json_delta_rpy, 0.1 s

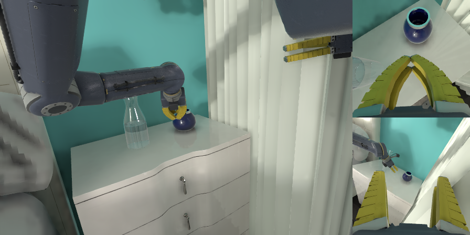R 537 -106 355, 59 81 -7, 80 -56 23, 110. L 697 274 122, 65 3 -76, 6 -100 0, 0. Camera -109 201 359, 95 9 -29, 6 -99 -10

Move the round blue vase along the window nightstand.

{"left": {"position": {"x": 6.2, "y": -1.6, "z": 2.0}, "grip": 0.36}}
